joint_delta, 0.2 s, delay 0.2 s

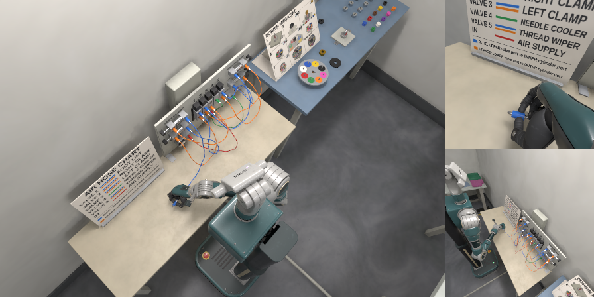R joints -9 16 -38 112 6 -50 44, 363 79 42, -6 49 -87, 99 11 0, 1, tips 17 35 106, 19 57 108, 6 44 67, -10 40 59, -21 40 54. Torso joints 783. Base. Camera -30 269 1702, 23 -31 -92, -73 -68 4

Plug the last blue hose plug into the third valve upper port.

R423629612653591501543499t502510495i502490494m500501496r500501498l500501498 B500500500
